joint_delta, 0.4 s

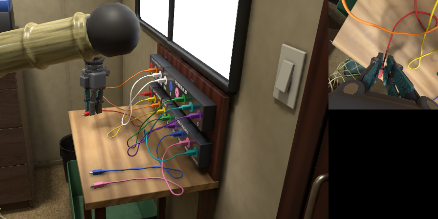R joints 116 50 58 127 -81 -73 -114, 572 -187 828, -5 -1 -100, 7 -100 0, 12. Torso joints 521. Camera -18 -1250 1366, 60 69 -41, 76 -65 4

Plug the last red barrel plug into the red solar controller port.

R578485522446613466889488
